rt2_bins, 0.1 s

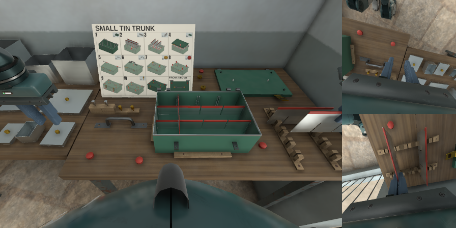R 388 -473 960, 0 -1 -100, 100 0 0, 1. L 354 307 990, 0 0 -100, 0 100 0, 30. Base. Head 0 48. Camera 108 0 1284, 67 0 -74, 0 -100 0

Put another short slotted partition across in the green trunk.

0 131 140 140 128 128 142 255 128 128 128 128 128 128 185 128 128 128 128 128
